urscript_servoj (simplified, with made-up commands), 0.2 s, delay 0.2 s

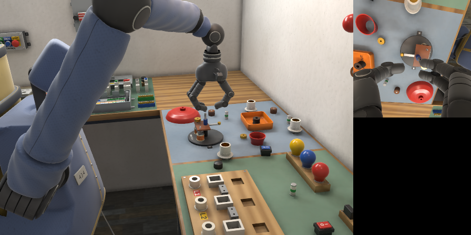R joints 148 6 -113 100 -62 56 -6, 596 141 114, -4 0 -100, -98 -20 4, 31, tips 0 -28 158, 15 26 160, -15 26 160. Torso joints 246. Base. Camera 509 -975 571, -3 92 -40, 100 1 -4
servoj([2.5836, 0.1036, -1.9805, 1.7437, -1.0770, 0.9762, -0.0975])
rq_move(202)
set_thumb([0.000, -0.028, 0.158])
set_index([0.015, 0.026, 0.160])
set_middle([-0.015, 0.026, 0.160])
set_torso([0.246])
set_base([0.000, 0.000, 0.0000])

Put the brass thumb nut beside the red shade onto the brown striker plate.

servoj([2.5769, 0.0459, -2.1371, 1.5994, -1.0444, 0.9929, -0.3970])
rq_move(201)
set_middle([-0.015, 0.027, 0.159])
set_base([0.000, 0.000, 0.0002])
